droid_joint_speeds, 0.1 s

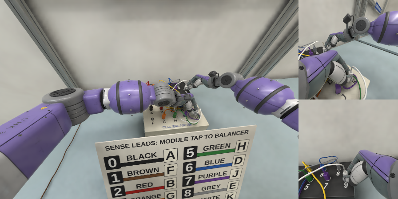R joints 80 53 -66 76 -90 32 -147, 638 -230 115, 11 64 -76, 99 -15 2, 1, tips 17 34 124, 16 55 125, 7 45 62, -10 43 55. L joints 91 13 -89 94 54 -37 74, 440 -215 122, -30 -57 -76, -88 48 -1, 0, tips 17 -37 124, 17 -58 126, 7 -45 62, -10 -43 56. Torso joints 469. Base. Head 0 46. Camera 146 1 509, 70 0 -72, 0 -100 0

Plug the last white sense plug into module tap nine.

[0.12, 0.07, 0.01, 0.12, -0.06, 0.12, 0.15, 0.99, 0.000, 0.000, 0.000, 0.000, 0.000, 0.000, 0.000, 0.000, 0.000, 0.000, 0.000, 0.000, 0.11, -0.01, 0.06, 0.04, 0.11, -0.09, 0.00, 1.00, 0.000, 0.000, 0.000, 0.000, 0.000, 0.000, 0.000, 0.000, 0.000, 0.000, 0.000, 0.000, -0.001, 0.000, 0.000, 0.00, 0.00, 0.00]
